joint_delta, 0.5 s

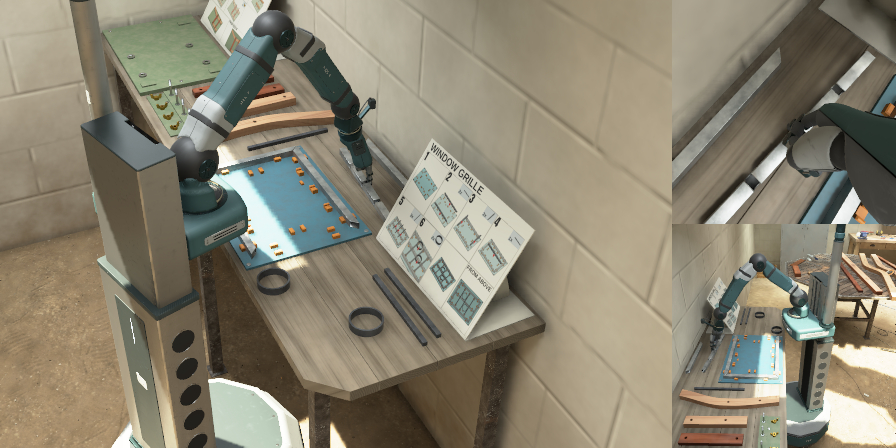R joints -2 41 106 21 111, 612 47 48, 36 58 -73, -11 -75 -65, 0, tips 27 82 88, 22 115 120, 5 35 69. Torso joints 688. Base. Camera -839 -1518 1431, 53 60 -60, 75 -66 0

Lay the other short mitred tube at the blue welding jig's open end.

R501475497530500500t500501498i500499500m500506495
